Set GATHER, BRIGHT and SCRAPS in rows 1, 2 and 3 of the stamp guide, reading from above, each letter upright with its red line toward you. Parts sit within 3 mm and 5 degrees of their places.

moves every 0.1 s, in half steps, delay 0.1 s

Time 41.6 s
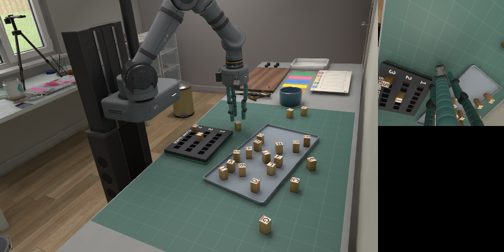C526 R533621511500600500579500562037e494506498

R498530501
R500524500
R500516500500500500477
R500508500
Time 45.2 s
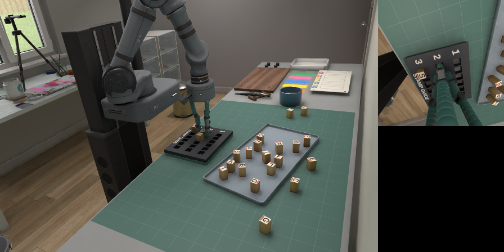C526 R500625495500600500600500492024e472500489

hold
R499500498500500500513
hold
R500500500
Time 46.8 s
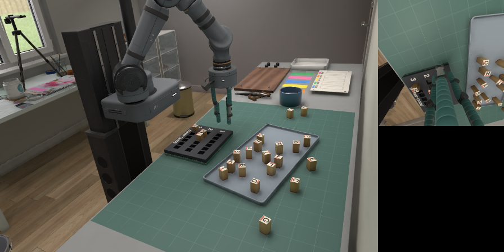C526 R527617503500600501599500490037e486502492

R618500537501504494500
R620500536501504494500
R620500536502504496500
R620502536502504496500e579550525
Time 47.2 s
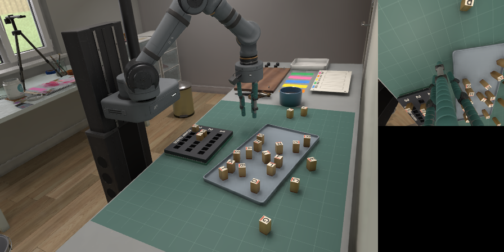C526 R553617511501600502599499487037e505510497

R620502536
R617500536502504496500
R620500536
R620500536501504494500
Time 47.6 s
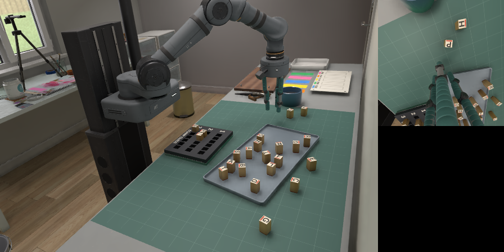C526 R579617519502600504599499484037e524522504

R619500534
R607500532501502494500
R594502529502504496500
R570502519
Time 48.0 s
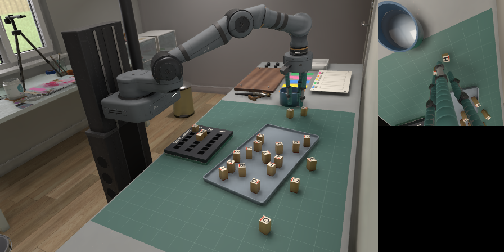C526 R602617526503600505598498482037e541536514

R545504511
R522508505
R508514502
R504510499
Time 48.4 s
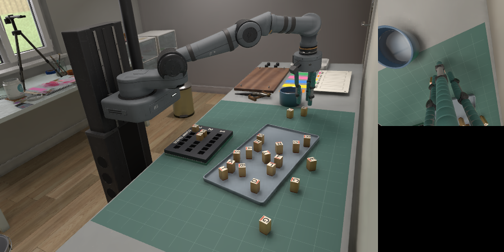C526 R607619528504600505598497481037e546543518

hold
hold
hold
R499512503
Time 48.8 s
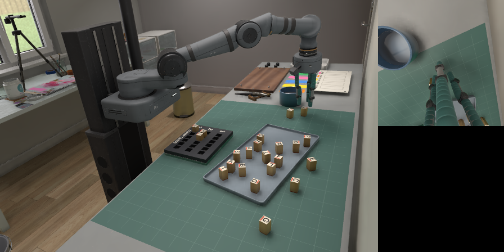C526 R608619528504600505598497481037e546543518

R499526503
R499532503
R501530502
R502524503
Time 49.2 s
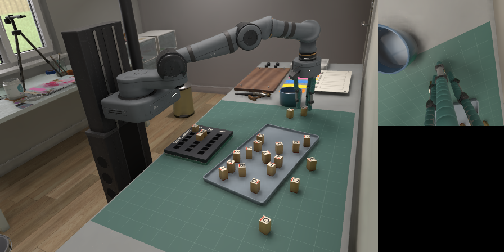C526 R608625528504600505598497481037e546546518

R501516502499500498477
R500508500
hold
hold
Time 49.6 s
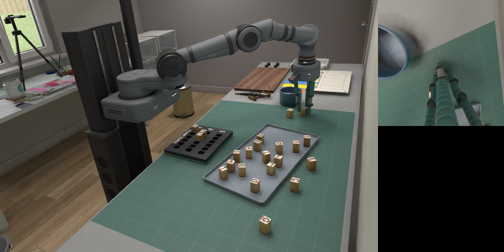C526 R608628528505600505598496481026e546547518

hold
hold
hold
hold
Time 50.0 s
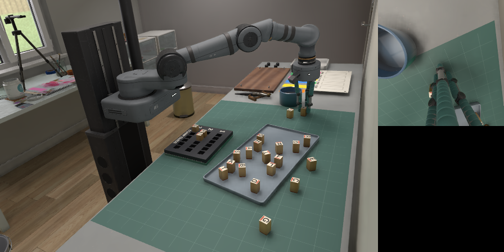C526 R608627528505600505598496481024e546547518

R500496500
R500476500
R496454498500504500500
R479440490501516502500
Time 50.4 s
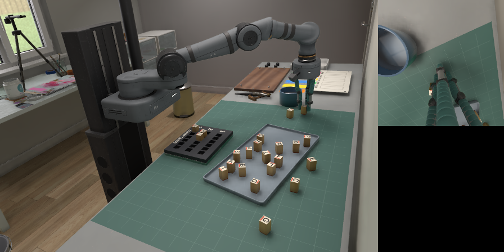C526 R608622528505600505598496480024e545544518

R458436480502534503500
R429448461501556504500e442426452
R401468448502576506500
R387486441502588506500
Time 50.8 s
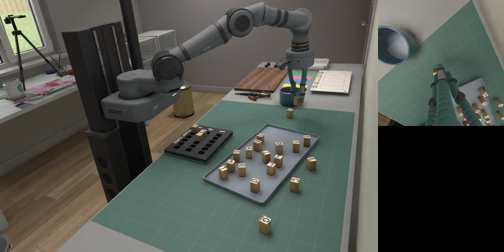C526 R593612521505600503583497444024e533528509

R381496439503594508500
R381502439501596509500
R380502438500596507500
R379500436499596506500
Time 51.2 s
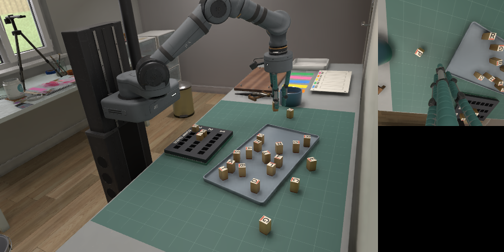C526 R568611508503600501526500403024e513515497

R379500436499596506500
R380500438499596506500
R383500438498596504500
R383500438497594502500
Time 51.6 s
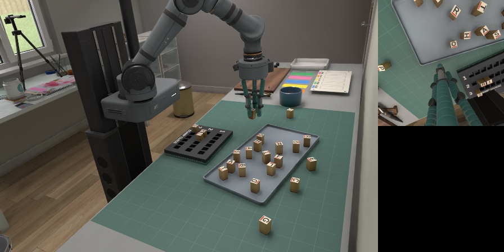C526 R542611494501600498456499410024e493505488

R382500437497594502500e411476470
R382500437497596502500e409480471
R384500437497594502500
R396502444496586501500
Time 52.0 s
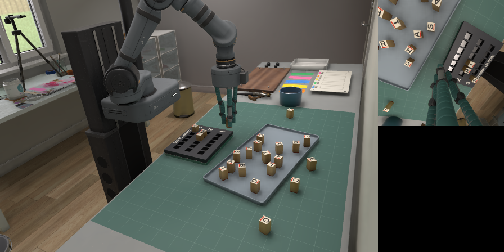C526 R516611481499600496408497461024e472500482

R410506454496574501500
R435522466496554501500
R459538477497536502500
R481538489498518501500
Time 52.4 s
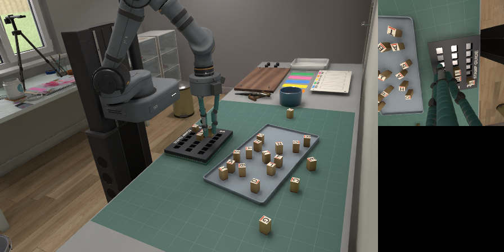C526 R501616473496600494400497503024e464499480

R495524496
R497510499
R500502500
hold
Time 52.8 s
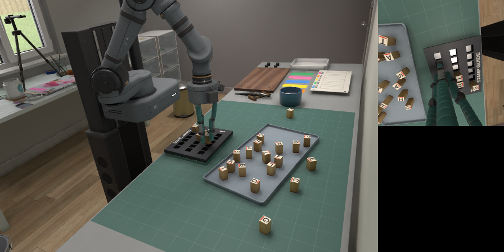C526 R500619472497600494400497506024e465500479

hold
hold
R501506502501500502500
R503514501503502501500
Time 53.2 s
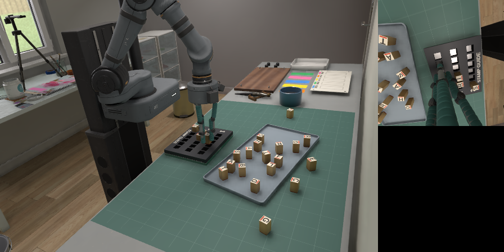C526 R500620472496600494400496506024e466500479

R503516501
R500516500500500500500
R498520501
R500520500
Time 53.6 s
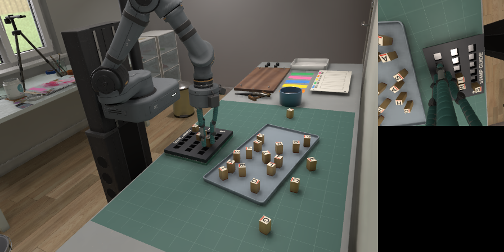C526 R500624472496600495400496506024e469502479

R500512500
hold
hold
R501502502500500500513
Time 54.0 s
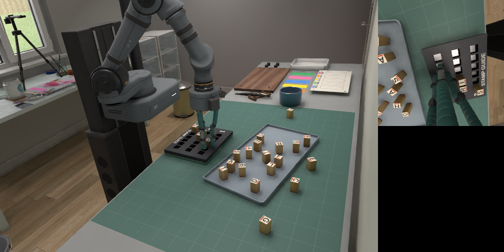C526 R500625472496600495400496506024e470503479

hold
hold
hold
hold
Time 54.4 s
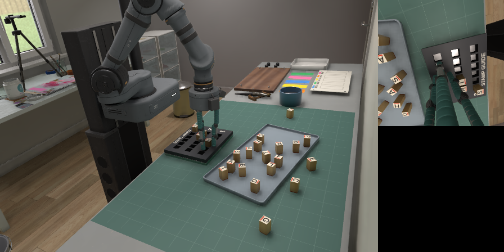C526 R500625473496600495400496506036e470503479

hold
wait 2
R500478500
R503458498500498500500
R517458489500492500500
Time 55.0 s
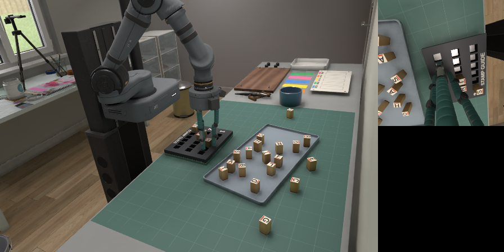C526 R500622473496600495400496506037e467501479

R535472477503484501500
R560488463503472501500
R580498450503460501500
R591500442503454501500
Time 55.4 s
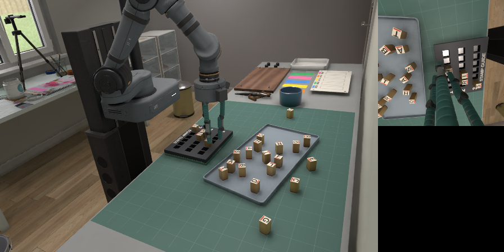C526 R510617467497600496401497490037e473502474

R596500439503452498500
R598502438503452498500e562538464
R595502440502452499500e562546466
R586500446501456497500e560540470
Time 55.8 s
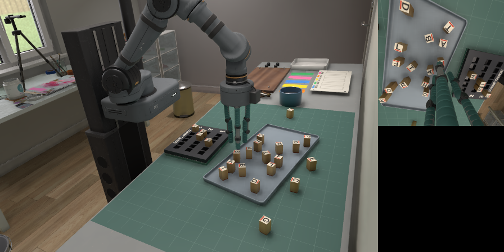C526 R531617453498600499410498456037e488511466

R577500454499462496500
R556500465499472496500
R535500477501482497500
R517506489499490498500
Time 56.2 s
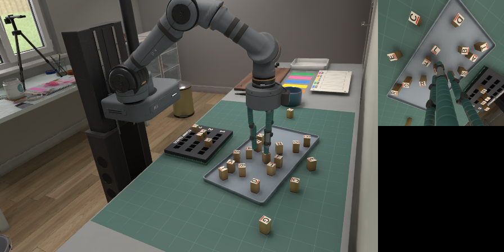C526 R545617444499600500424500435037e497516462

R505510497
R501508502
hold
hold
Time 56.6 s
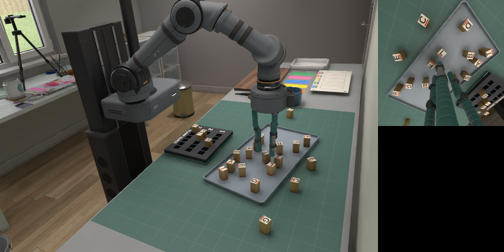C526 R547618443500600500426500432037e498517462

hold
R500512500
R503524501
R503532501
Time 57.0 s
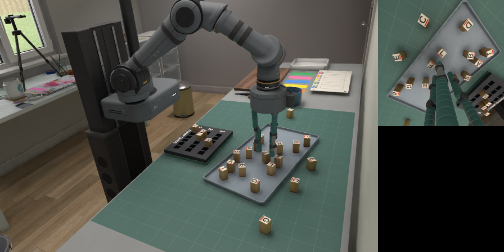C526 R546620443500600500426500433037e499518461

R503530501
R500524500
R500514500502500499477
R500508500
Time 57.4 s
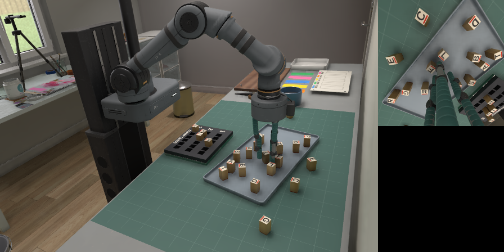C526 R547626444500600500426500433037e500521461

hold
hold
hold
hold
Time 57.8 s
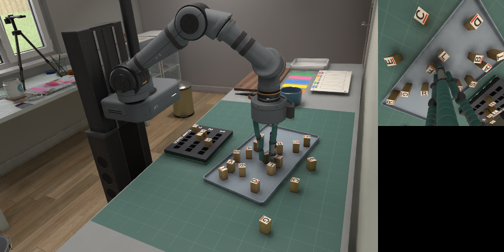C526 R547626444500600500426500433025e500521460

hold
hold
R500496500
R500476500
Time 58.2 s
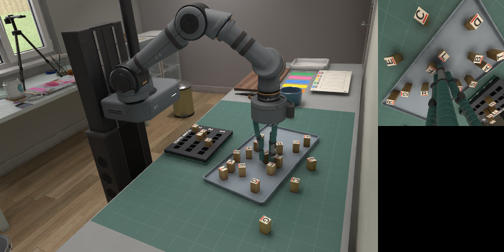C526 R547626444500600500426500433024e500521461

R498454501500498500500
R489438509498484501500
R478436522498466501500
R465454535501442502500
